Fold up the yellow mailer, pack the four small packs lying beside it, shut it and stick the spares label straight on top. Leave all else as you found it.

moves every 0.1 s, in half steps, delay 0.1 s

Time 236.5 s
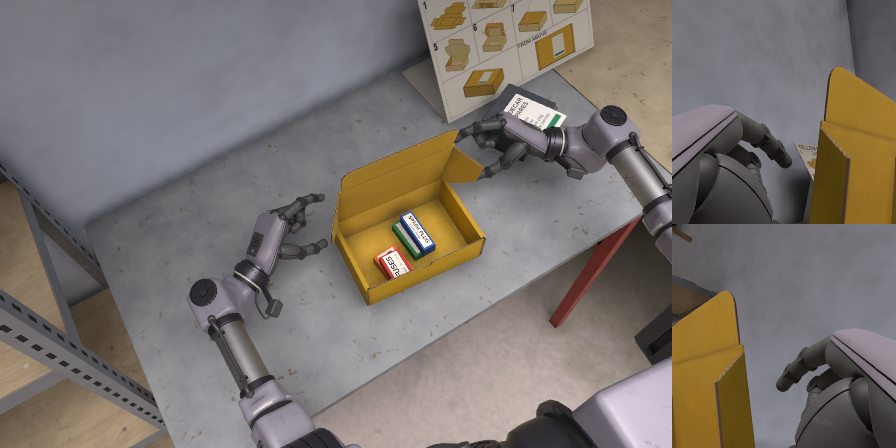C559 R542718415411538476455424547048t515503624i524590625m505543574r489540566l473538559e624703343 L473718382576538553507576435048t515497625i524411626m505456574r489460566l473462559e476699276

R472482482498492514500 L533480511510508489500
R467498477497492510500 L539498511505508491500
R465504473499494508500 L543504510507506493500
R468504471505496509500 L544504506510502497500
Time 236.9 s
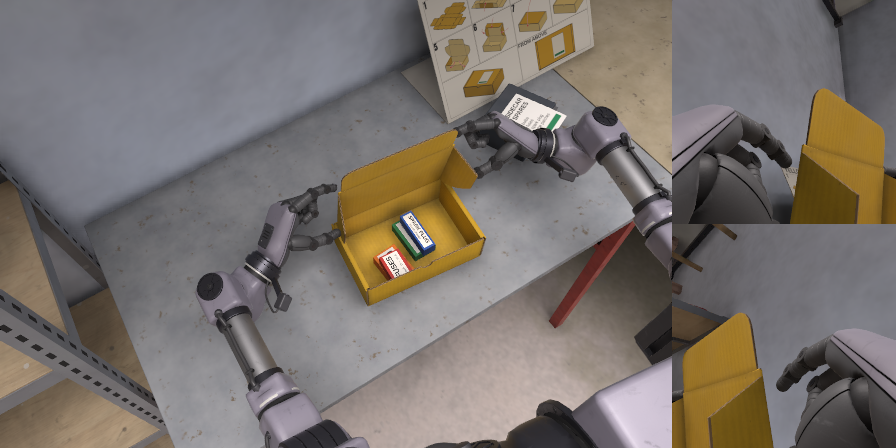C559 R535714410409529471460420545049t515503624i524590625m505543574r489540566l473538559e619703343 L481714384581529550508580441049t515497625i524411626m505456574r489460566l473462559e479700280

R475504476505498509500 L534504505510500499500
Lt501500500
hold
Rt501500501 L502500500t502500499
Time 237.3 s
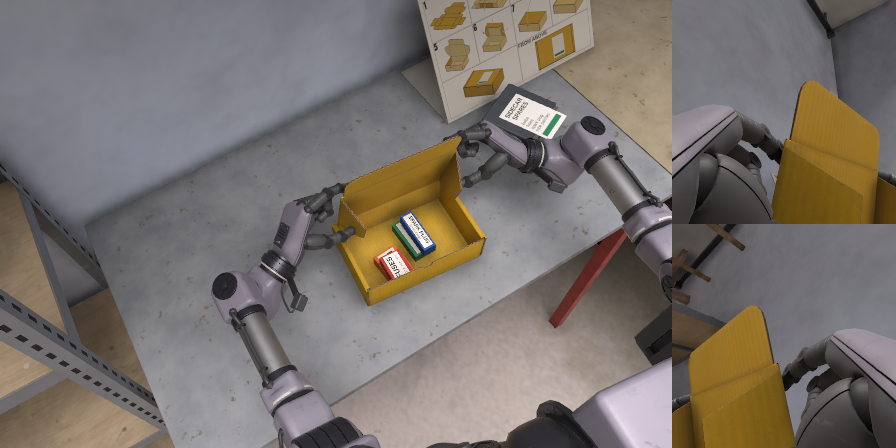C559 R532715407408526470463418543049t514503624i524590625m505543574r489540566l473538559e617703342 L485714385582526552508583445049t514498625i524411626m505456574r489460566l473462559e482701280

hold
Lt502499500
Rt501501500
R501502494505500505500 L503502496506502501500
R504506486515498510500 L506504489518504504500
